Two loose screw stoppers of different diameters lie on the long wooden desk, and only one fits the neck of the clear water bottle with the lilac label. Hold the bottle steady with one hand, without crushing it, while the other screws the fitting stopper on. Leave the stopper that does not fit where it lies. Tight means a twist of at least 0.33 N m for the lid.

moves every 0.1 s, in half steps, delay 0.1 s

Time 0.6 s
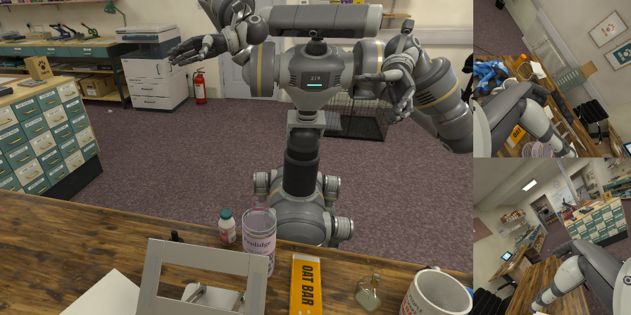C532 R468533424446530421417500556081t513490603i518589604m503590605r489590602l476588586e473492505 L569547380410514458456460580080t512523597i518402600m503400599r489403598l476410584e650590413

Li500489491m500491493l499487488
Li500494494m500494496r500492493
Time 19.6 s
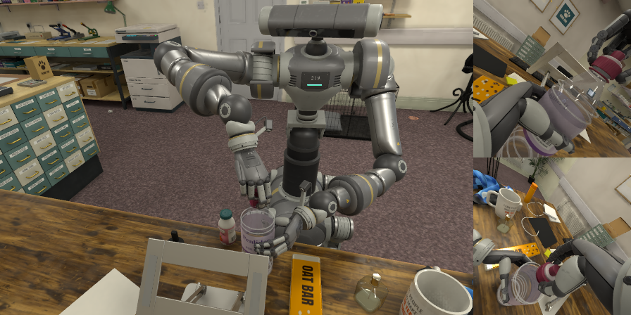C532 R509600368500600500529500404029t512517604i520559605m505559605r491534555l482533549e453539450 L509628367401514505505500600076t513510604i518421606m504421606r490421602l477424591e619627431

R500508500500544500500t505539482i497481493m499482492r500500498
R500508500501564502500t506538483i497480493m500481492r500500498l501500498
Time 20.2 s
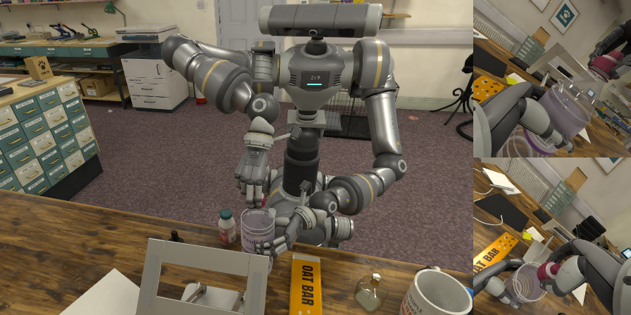C532 R509601368501600500449500414028t512519604i520558605m506559604r492534551l482533546e464533440 L509629367401513505505500600074t513508604i518421606m503421606r490421602l477424591e619627431

R499508498501604502500r500500498l500501498
R500508500501604502500
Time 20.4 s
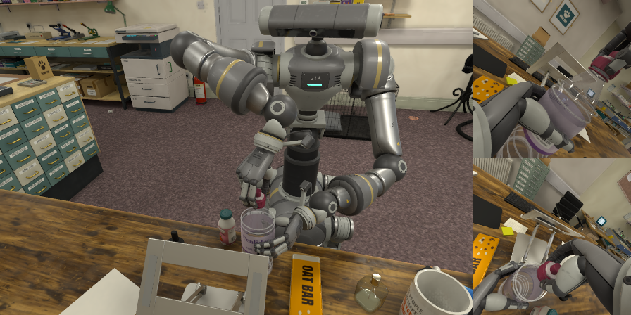C532 R509601368500600500420500440028t512519604i520558605m506559604r492534550l482534545e472532434 L509628367401513505505500600074t513508604i518421606m503421606r490421602l477424591e619627431

R500508500502604499500r500501498
R500508500502604499500
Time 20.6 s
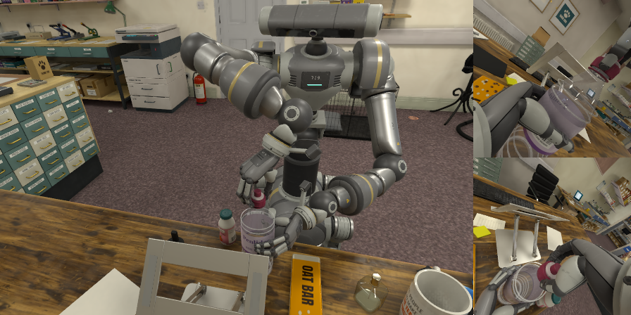C532 R509601368500600499403500474028t511519604i520558605m506559604r492534549l482534544e479534429 L509629367401513505505500600074t513508604i518421606m503421606r490421602l477424591e619627431

R500508500502596499500
R499508498502584499500t509538482r500501499l500501499
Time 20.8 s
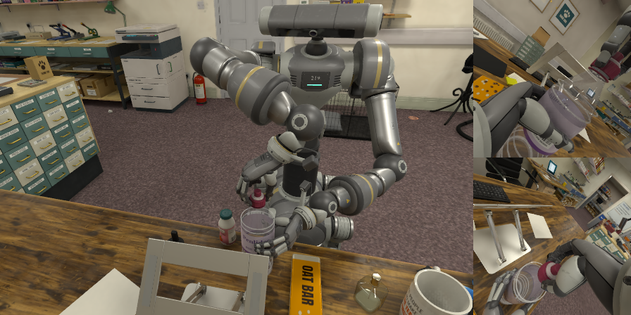C532 R508601368500600499401500510027t507519604i520558605m507559604r492535548l482534544e484536425 L509629367401513505505500600074t513508604i518421606m503421606r490421602l477424591e619627430

R499506498501570502500e539520478
R499506498501558502500t515538483m497479492r500501499
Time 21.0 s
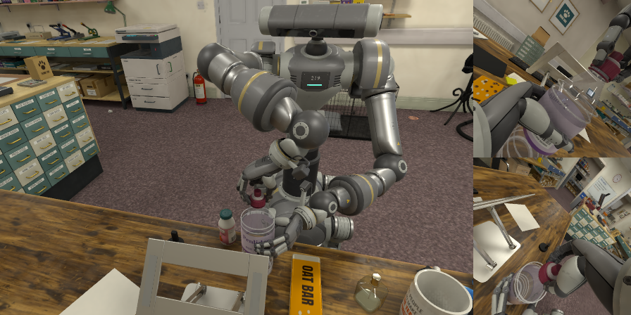C532 R508601367500600499407500536026t504520603i520557605m508560604r492535548l482535543e489539423 L509629367401513506506500600074t513508604i518421606m503421606r490421602l477424591e620627430

R500506500502544499500
R500506500501532497500t519538482m497478491
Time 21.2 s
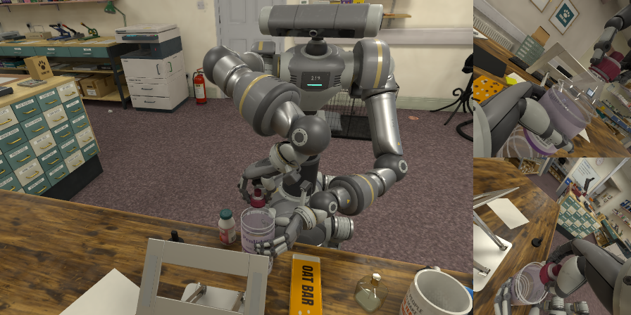C532 R508601367499600500414499551026t503520603i520556604m507561605r492536547l482535543e491540421 L509628367401513506506500600075t513509604i518421606m504421606r490422602l477424591e620627430

R500506500499518498500
Rt521538481
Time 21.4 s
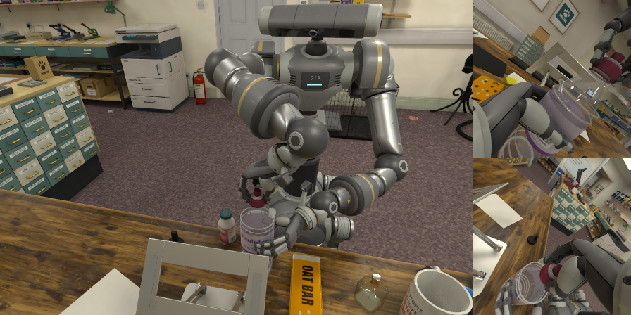C532 R508601367499600500417500556026t503520603i520556604m507561605r492536547l482535543e491541421 L510629367401513506506500600074t513509604i518421606m503422606r490422602l477424591e620627430

hold
Rt522539481m497477490
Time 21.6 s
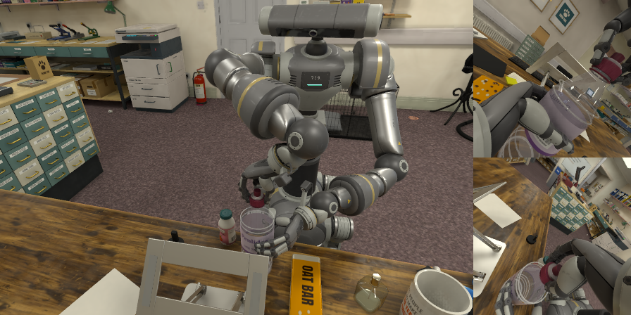C532 R508601367499600499417500556026t504520603i521556604m507561605r492536547l482535543e491541421 L510629367401513506506500600074t513509604i518421606m503422606r490422602l477424591e620626430

R504508499501504497500
R502508499501512497500
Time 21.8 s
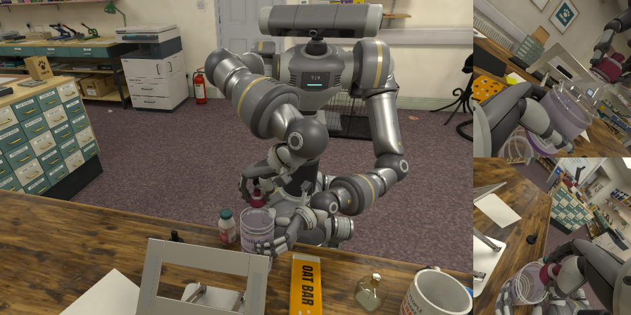C532 R508601367499600500418500557026t505520603i521556604m506561605r492536547l482535543e491541421 L510629367401513506506500600074t513509604i518421606m503422606r490422602l477424591e620626430

R502508499499520498500
R501510497500526500500 Lt499489502r500503500
